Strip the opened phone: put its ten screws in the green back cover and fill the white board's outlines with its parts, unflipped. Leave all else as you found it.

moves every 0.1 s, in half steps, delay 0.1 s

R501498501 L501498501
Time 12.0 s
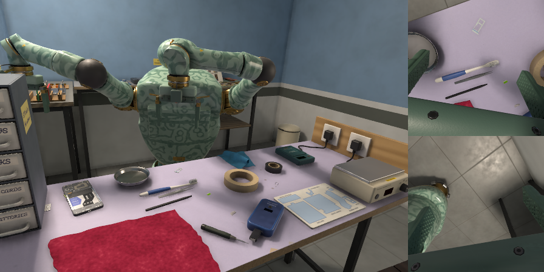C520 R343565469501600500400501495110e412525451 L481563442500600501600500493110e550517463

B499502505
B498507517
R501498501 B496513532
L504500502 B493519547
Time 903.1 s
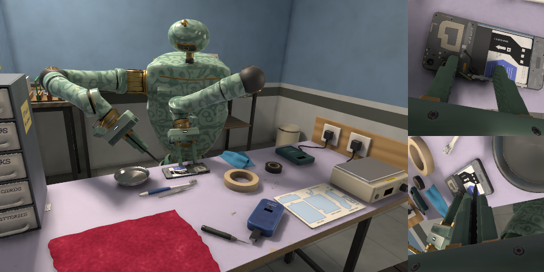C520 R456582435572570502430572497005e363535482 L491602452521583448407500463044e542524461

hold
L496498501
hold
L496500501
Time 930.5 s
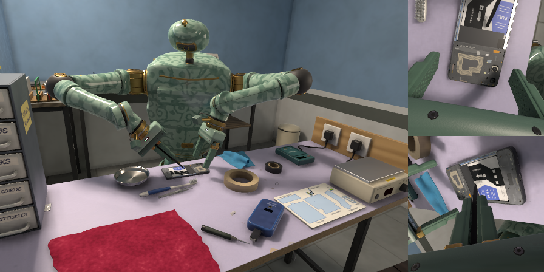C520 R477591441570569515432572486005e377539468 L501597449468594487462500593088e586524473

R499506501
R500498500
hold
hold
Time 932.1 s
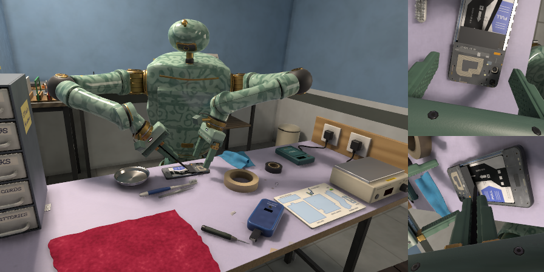C520 R480592442570570515432572486005e378539466 L501597449468594487462500593088e586524473

R506498503
hold
hold
hold
R503500503
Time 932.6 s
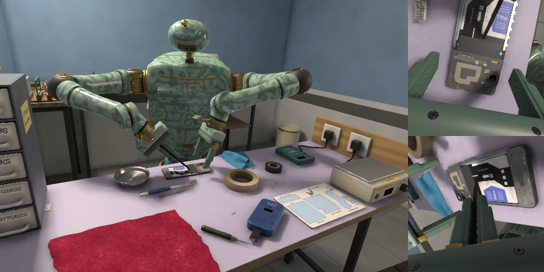C520 R481592442570569515432572486005e379539466 L501597449468594487462500593088e586524473

R506500503499500501500
R507500505
R508498506
R507498505
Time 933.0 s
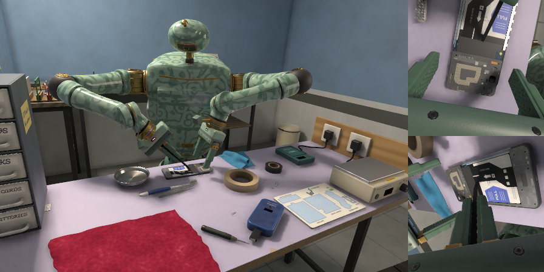C520 R482592443570570514432571485005e380539465 L501597449468594487462500593088e586524473

R506498503
hold
hold
hold
R480488493500502500500
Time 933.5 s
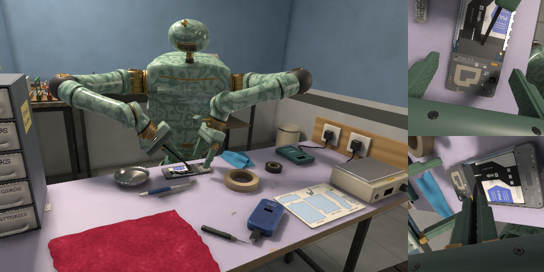C520 R483592443570570514432571485005e380539465 L501597449468594487462500593088e586524473

R457478485500506500500 L501500501
R434472479500510500500 L505502506503500492500
R422472474500512500500 L512508508506500483500
R419474471501514499500 L518510511510500478500
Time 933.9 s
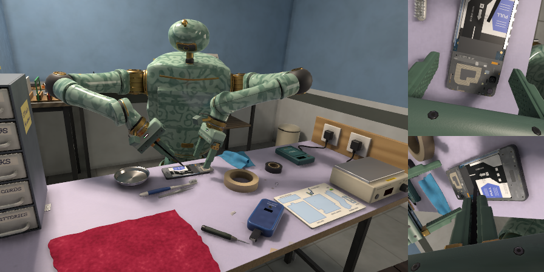C520 R474588440571570511431571488005e374538470 L502598449470595488462500593088e586524473

R423474472501514501500e458488543 L523512514513498472500
R440480479501510501500e470488533 L525514512513498469500
R460486485500506500500 L522514512513500472500
R479492492 L517516509509500481500
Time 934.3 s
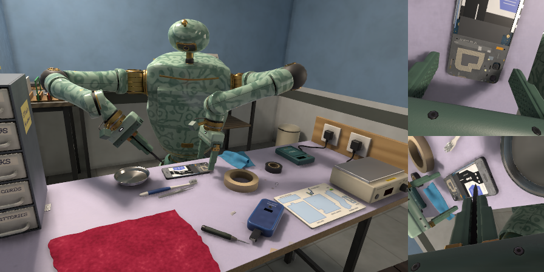C520 R458583435571570505430572495005e365536479 L507601452489599496462500592088e579520470

R493496498 L511518506503500489500
L506514503500500494500
L501504501
hold
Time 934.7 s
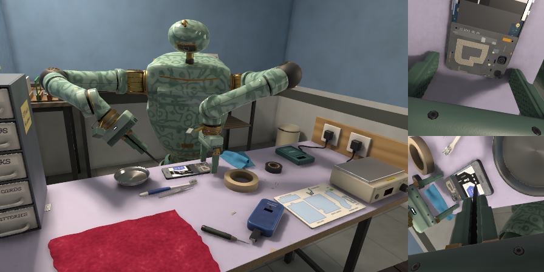C520 R455582434572570504430572496005e364536481 L509604453500600500462500592088e574519468

hold
L500498500500500500497
L500498500500500500496
hold
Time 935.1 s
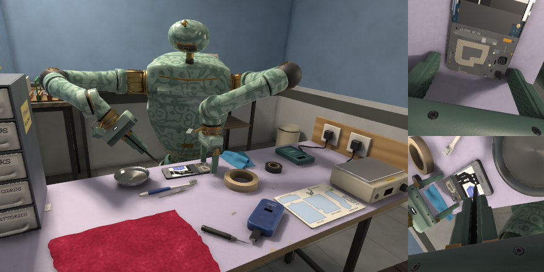C520 R455582434572570504430572496005e364536480 L509604453500600500462500592084e574519468

L500500503500500500497
hold
L500500500500500500497
L500498500
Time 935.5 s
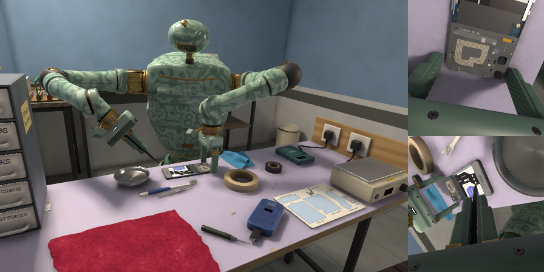C520 R455582434572570504430572496005e364536480 L509604453500600500462500592078e574519468

L500498500500500500497
hold
L500500503500500500497
L500500503
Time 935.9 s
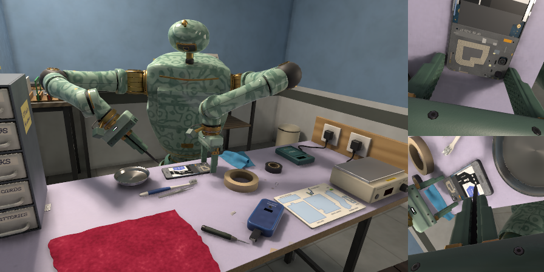C520 R455582434572570504430572496005e364536480 L509604453500600500462500592072e574519468

L500498500500500500497
L500498500
hold
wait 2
L501476501
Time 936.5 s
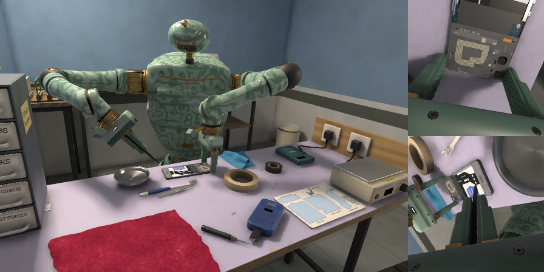C520 R455582434572570504430572496005e364536480 L509604453500600500462500592070e574519468

L504452499500496500500
L519436491500486500500
L536436483500474500500
L555456471500464500500
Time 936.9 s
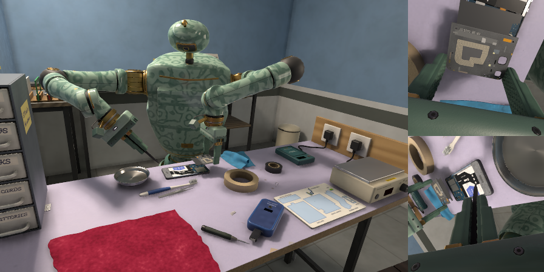C520 R455582434572570504430572496005e364536480 L512594451500600500455500589070e577515471

L570482464500458500500
L577496460501456501500
L578498458500456500500
L578498461500456500500e533500524
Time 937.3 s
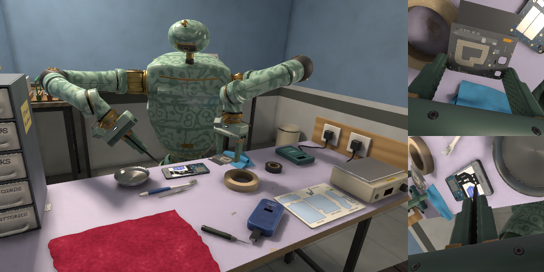C520 R455582434572570504430572496005e364536480 L527590443499600500429499571070e587514477

L578498461500456500500e529502523
L577500460499456499500
L578500458499456499500
L577498460500456500500
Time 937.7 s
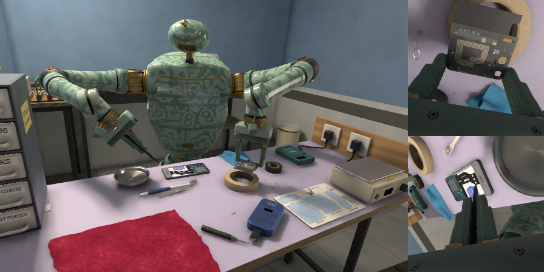C520 R455582434572570504430572496005e364536481 L544590433499600500410500543070e594515482

L577498463500456500500
L578500461500456500500
L577500460501456499500
L577500460500456497500
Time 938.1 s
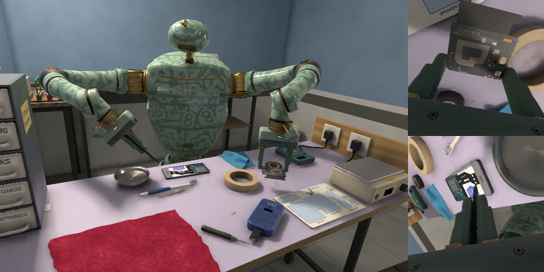C520 R455582434572570504430572496005e364536480 L561590424499600500401499511070e598518484

L577498460499456499500
L575498461500458500500
L573500461500458500500
L564508466499462499500
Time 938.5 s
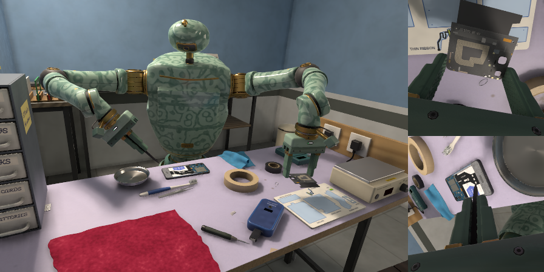C520 R455582434571570504430572496005e364536480 L577590415499600501403499477070e598520483

L551518473499468499500
L533524483499478499500
L517524489499486499500
L507514496499492499500
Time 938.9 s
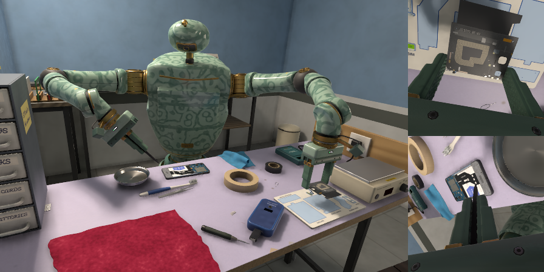C520 R455582434571570504430572496005e364536480 L587594409500600501410500457070e596525480

L501504499
hold
hold
L499516501
L500532500
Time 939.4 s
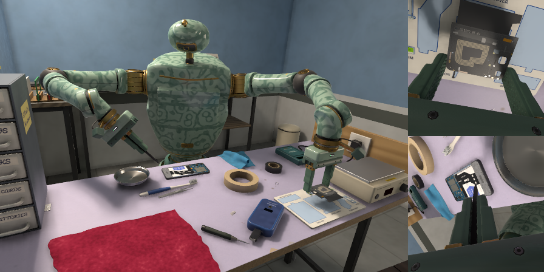C520 R455582434572570504430572496005e364536480 L588596409500600500411500455070e596526480

L501534501
L499526501
L499514501
hold
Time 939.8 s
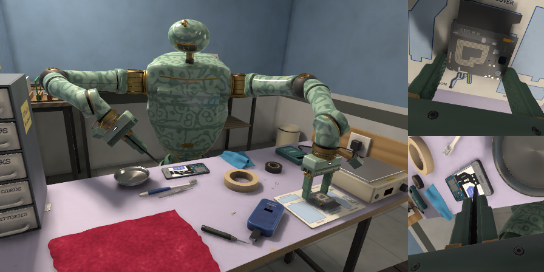C520 R455582434571570504430572496005e364536480 L588603409500600500411500455070e596530479

hold
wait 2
L501502501
L501506501
L500506500
